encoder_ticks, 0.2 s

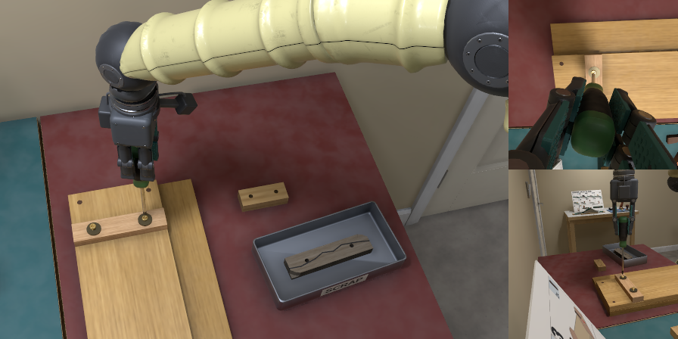R joints 139 -9 16 87 -5 -51 155, 808 13 234, 1 0 -100, -73 69 -1, 27. Torso joints 662. Base. Camera 274 316 1099, 39 -41 -82, -64 -77 8
3631,1946,2233,3036,1990,1466,3806,27,662,0,0,2048

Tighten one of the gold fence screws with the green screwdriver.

3622,1988,2281,3031,1909,1448,3649,18,661,0,0,2048
